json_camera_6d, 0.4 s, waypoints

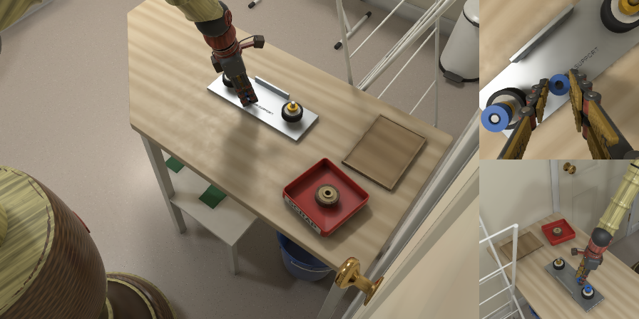R 20 -184 1185, 29 48 83, 22 81 -55, 30. Camera 926, -3 -56 -83
{"arm": {"position": [0.020, -0.184, 1.185], "rotation": [0.931, -0.342, -0.129, 0.221, 0.807, -0.548], "gripper": 0.030}}

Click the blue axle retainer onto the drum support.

{"arm": {"position": [0.036, -0.212, 1.123], "rotation": [0.931, -0.341, -0.128, 0.220, 0.807, -0.548], "gripper": 0.019}}
